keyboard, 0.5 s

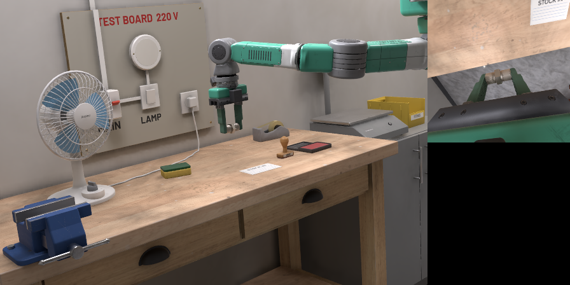R 23 304 1650, 0 100 0, 78 0 62, 49. Base. Camera 498, -2 20 98, 100 9 0

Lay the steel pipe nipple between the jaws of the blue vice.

> x10 B 146 0 0.2
